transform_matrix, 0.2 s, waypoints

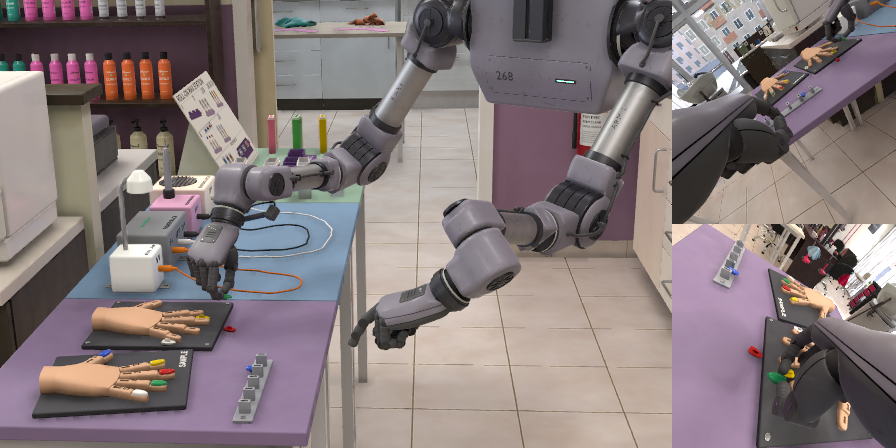R 492 -422 44, 1 1 -100, 98 21 2, 2, tips 15 33 109, 22 55 110, 5 45 63, -12 43 56, -28 40 51. L 583 39 86, 2 -22 -97, -46 86 -21, 0, tips 33 -78 95, 26 -110 121, 5 -40 64, -11 -37 59, -27 -37 55. Base. Camera 1722 868 739, -74 -60 -30, -63 78 -2
right matrix: -0.205 0.979 0.014 0.492 0.979 0.205 0.011 -0.422 0.008 0.016 -1.000 0.044; gripper: 0.002; thumb: 0.015 0.033 0.109; index: 0.022 0.055 0.110; middle: 0.005 0.045 0.063; ring: -0.012 0.043 0.056; little: -0.028 0.040 0.051
left matrix: -0.887 -0.462 0.024 0.583 -0.455 0.862 -0.223 0.039 0.083 -0.208 -0.975 0.086; gripper: 0.000; thumb: 0.033 -0.078 0.095; index: 0.026 -0.110 0.121; middle: 0.005 -0.040 0.064; ring: -0.011 -0.037 0.059; little: -0.027 -0.037 0.055
base: 0.000 0.000 0.000

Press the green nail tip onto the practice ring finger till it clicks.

right matrix: -0.240 0.971 0.013 0.500 0.971 0.239 0.012 -0.406 0.008 0.016 -1.000 0.045; gripper: 0.000; thumb: 0.016 0.040 0.106; index: 0.021 0.047 0.105; middle: 0.005 0.045 0.064; ring: -0.012 0.042 0.056; little: -0.027 0.039 0.051
left matrix: -0.887 -0.462 0.023 0.583 -0.455 0.862 -0.224 0.039 0.083 -0.209 -0.974 0.087; thumb: 0.033 -0.078 0.094; index: 0.027 -0.111 0.121; ring: -0.011 -0.038 0.059
base: 0.004 -0.001 -0.025
